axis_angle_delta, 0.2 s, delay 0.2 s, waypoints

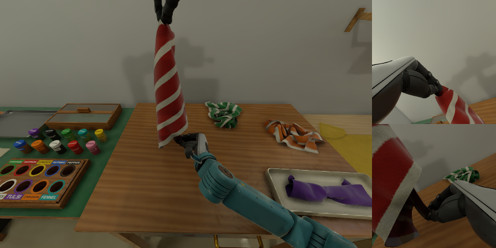R 515 19 923, 52 75 -41, 82 -57 0, 0, tips 14 38 126, 21 50 125, 4 49 126. L 546 44 1282, 53 21 -82, -77 -30 -57, 0, tips 12 -47 123, 21 -43 123, 5 -53 126. Base. Head 0 42. Camera 176 0 1309, 74 0 -67, 0 -100 0

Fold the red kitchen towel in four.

right position: 0.0 0.0 0.0; thumb: 0.5 3.4 -1.7; index: -0.3 -2.2 -1.1; middle: 0.1 -1.1 -0.7
left position: 0.0 0.0 0.0; rotation: 0.23 -0.03 -0.97 0.7; thumb: 0.7 -2.6 -1.3; index: -0.3 1.6 -0.9; middle: 0.0 1.2 -0.6
base: 0.0 0.0 0.0
head: 0.0 0.5
